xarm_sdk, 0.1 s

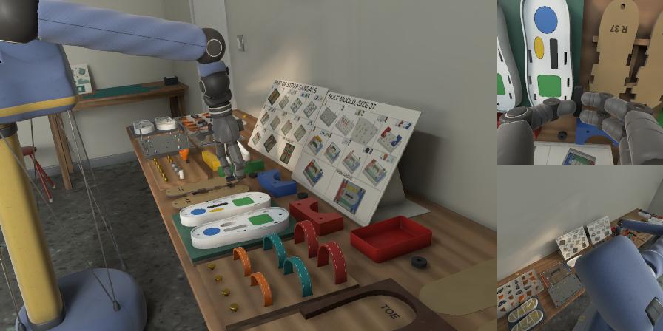R 450 -836 72, 11 -2 -99, 16 99 0, 6, tips 0 -18 160, 15 11 161, -15 11 161. Base. Camera -34 -1858 474, 43 84 -32, 87 -48 -9
arm.set_servo_cartesian([450.1, -836.4, 72.3, -179.9, 6.7, 170.7])
arm.set_gripper_position(34)
arm.move_thumb(0.0, -18.0, 159.6)
arm.move_index(15.2, 10.8, 160.7)
arm.move_middle(-15.2, 10.7, 160.7)
base.move(0.0, 0.0, 0.0)

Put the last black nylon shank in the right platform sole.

arm.set_servo_cartesian([423.9, -886.5, 73.4, -179.4, 6.8, 170.4])
arm.set_gripper_position(0)
arm.move_thumb(0.0, -6.5, 152.6)
arm.move_index(15.2, 3.6, 157.2)
arm.move_middle(-15.2, 3.6, 156.0)
